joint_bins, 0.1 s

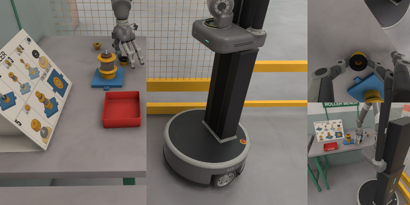R joints 25 30 17 115 -25 43 -125, 537 -92 896, 0 0 -100, -42 91 0, 47, tips 0 -37 175, 30 99 175, 0 33 177, -30 95 175. Torso joints 764. Camera 850 1088 1490, -31 -75 -59, -93 37 1

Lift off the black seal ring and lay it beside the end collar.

128 128 128 128 128 128 128 72 128 110 132 128 134 124 128 147 134 128 135 124 128
